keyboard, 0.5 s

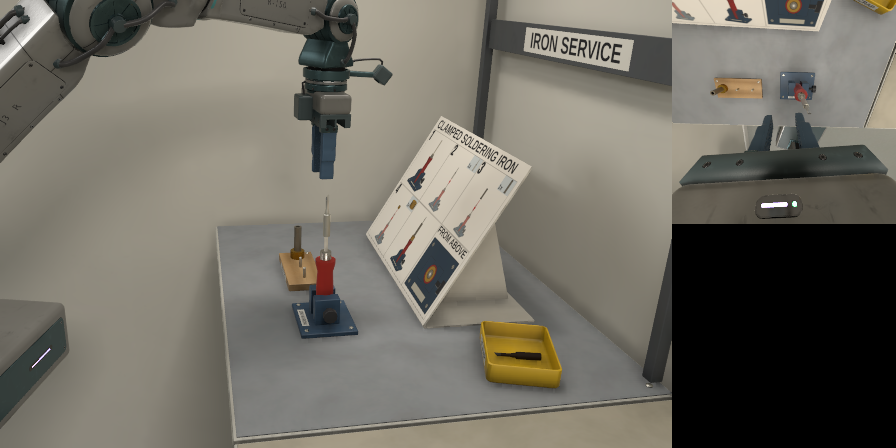R -13 259 991, -1 100 0, 31 1 -95, 32. Camera 504, 1 33 94, 100 -3 0

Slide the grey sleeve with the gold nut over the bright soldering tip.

> a29 f46 w118 q10
